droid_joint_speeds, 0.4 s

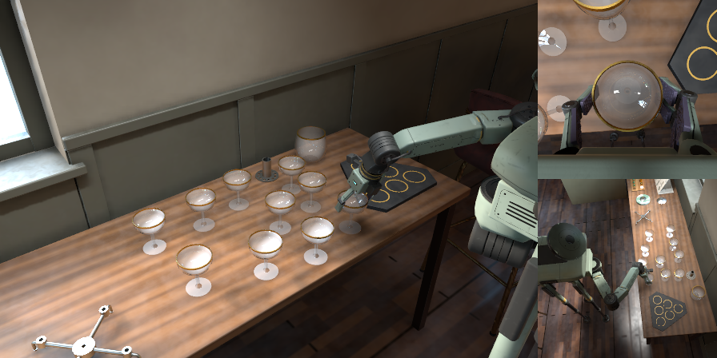R joints 72 105 -89 133 -100 71 70, 669 -33 97, 38 -3 -92, -7 -100 0, 89. Torso joints 604. Base. Camera -70 813 900, 68 -49 -55, -60 -80 -1

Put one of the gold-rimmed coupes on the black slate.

[0.06, 0.09, 0.22, -0.05, 0.24, 0.08, -0.10, 0.31, 0.000, 0.000, 0.000, 0.000]
